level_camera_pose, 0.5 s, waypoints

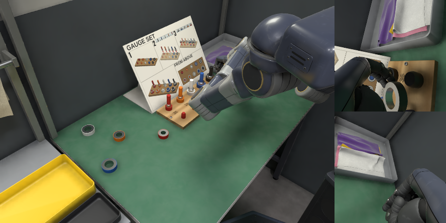R 572 511 1032, -3 100 8, -31 -9 94, 0, tips 21 44 80, 17 48 124, 6 43 74, -10 40 66, -22 39 60. L 243 685 1032, -30 95 -2, 2 -1 -100, 49, tips 16 -14 125, 24 -78 125, 6 -78 125, -10 -43 56, -22 -42 51. Base. Camera 1602, 0 65 76, 100 0 0
R643628508497600508469491594000t500500500i500500500m500500500r500500500l500500500 L561671508470595498502499400049t500500500i500500500m500500500r500500500l500500500 B500500500

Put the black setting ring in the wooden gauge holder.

R643628508497600509467490594000t500500501l499500501 L565672511456590496509500400034t500473494i498513498m500513496l501501500 B500501500
